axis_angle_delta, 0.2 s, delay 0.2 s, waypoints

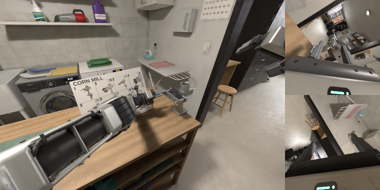R 596 -269 1264, 88 0 -47, 18 93 33, 110. L 712 49 1008, 66 -75 0, -47 -41 78, 54. Base. Head 14 32. Camera 127 22 1353, 82 20 -53, 24 -97 0

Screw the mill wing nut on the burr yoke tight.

right position: 0.0 0.0 0.0
left position: 0.0 0.1 0.1; rotation: -0.66 0.75 0.00 63.0
base: 0.0 0.0 0.0
head: -0.1 0.0
